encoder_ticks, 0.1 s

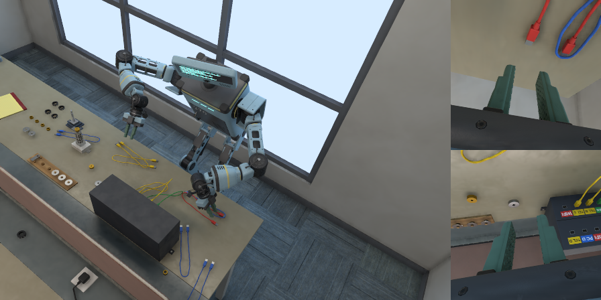R joints 145 64 -121 133 55 -57 69, 509 -250 194, 63 14 -77, -21 98 0, 28. L joints 109 44 -89 86 62 -105 135, 564 381 98, -4 50 -87, -100 -8 0, 27. Torso joints 380. Base. Camera 1412 808 1568, -62 -31 -72, -55 82 12
3695,2775,672,3562,2677,1399,2834,28,3287,2547,1038,3021,2758,849,3581,27,380,0,0,2048

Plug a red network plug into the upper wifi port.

3695,2770,674,3563,2677,1396,2838,28,3286,2549,1039,3021,2758,852,3578,27,380,0,-18,2047
